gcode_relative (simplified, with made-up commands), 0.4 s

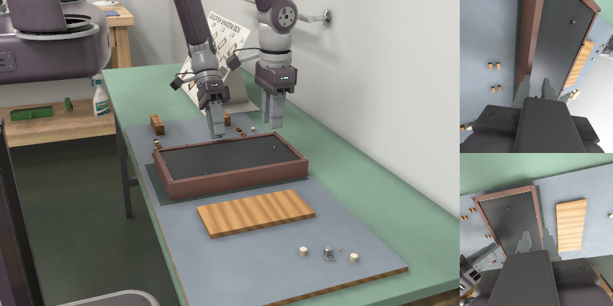R 469 -147 163, 0 0 -100, 1 -100 0, 26. L 394 10 81, 0 -58 -82, 0 -82 58, 26. Base. Camera 83 -976 524, 30 85 -44, 94 -33 0

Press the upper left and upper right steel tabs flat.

T1 G91 G1 X0.1 Y0.4 Z0.0
T2 G91 G1 X0.5 Y3.8 Z6.0
